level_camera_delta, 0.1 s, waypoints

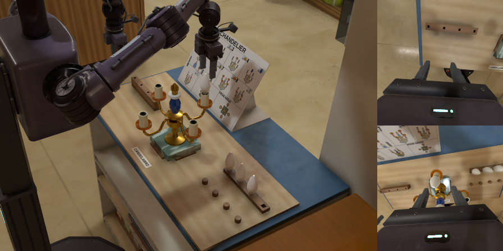R 74 911 1444, 0 100 1, 46 1 -89, 58. L -268 1012 1687, 0 100 0, 51 0 -86, 52. Base. Camera 2022, 1 62 78, 100 -1 0

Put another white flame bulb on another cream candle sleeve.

R508493481500483500500 L501500500500500500500 B500500500
